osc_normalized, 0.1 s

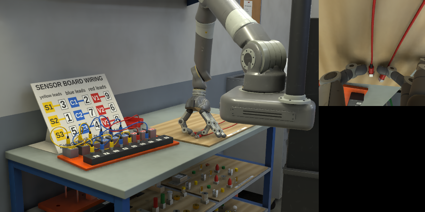R 392 -320 13, 0 26 -97, -99 10 2, 23, tips 0 -24 157, 30 125 156, 0 22 160, -30 125 157. Base. Camera -159 1385 506, 38 -90 -20, -92 -39 1

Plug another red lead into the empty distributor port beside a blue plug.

[0.000, 0.000, 0.000, 0.000, 0.000, 0.000, 0.79, 0.000, 0.000, 0.000, 0.000, 0.000, 0.000, 0.000, 0.000, 0.000, 0.000, 0.000, 0.000, 0.000, 0.000, 0.000]
